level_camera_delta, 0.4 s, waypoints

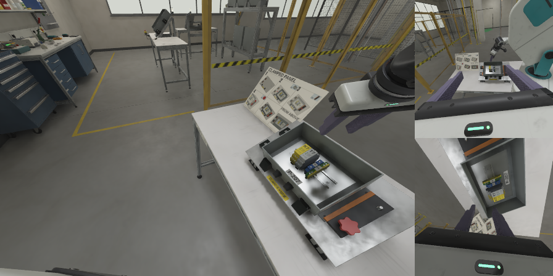R 352 236 291, 28 87 41, -96 24 15, 51. L -201 -37 84, 84 29 47, 50 -3 -87, 128. Base. Camera 545, 0 68 73, 100 0 0

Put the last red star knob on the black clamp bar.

R573503546475420474504 L500500500 B500500500
